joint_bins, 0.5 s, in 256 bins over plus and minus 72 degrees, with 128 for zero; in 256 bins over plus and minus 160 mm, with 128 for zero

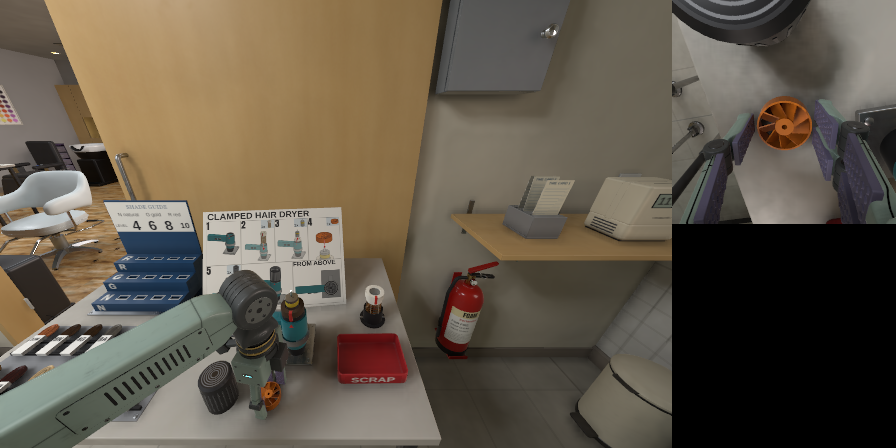R joints -85 98 75 137 74 94 -125, 532 81 821, 0 0 -100, 95 -32 0, 53. Torso joints 553. Camera 247 -14 1316, 90 -13 -42, -15 -99 0

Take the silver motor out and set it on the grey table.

129 135 114 121 114 134 130 130 128
